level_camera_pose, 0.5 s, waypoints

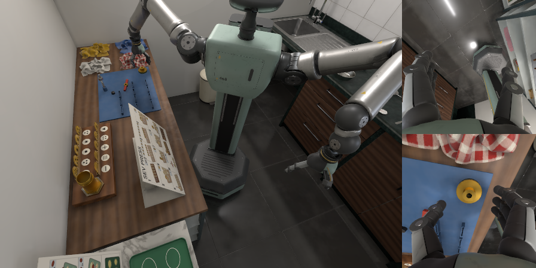R -414 850 1312, 0 100 0, 84 0 54, 92, tips 0 -56 145, 23 53 147, 0 54 147, -23 53 147. L 448 690 340, 0 100 0, -96 0 29, 126, tips 0 76 145, 23 -74 147, 0 -74 147, -23 -74 147. Base. Camera 1706, 3 79 61, 100 -4 0
R397712578500600500584500554092t500500500i500500500m500500500r500500500 L612673335500600500404500529126t500500500i500500500m500500500r500500500 B500500500

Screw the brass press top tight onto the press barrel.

R396719578500600500584500554078t500509500i500492500m500492500r500492500
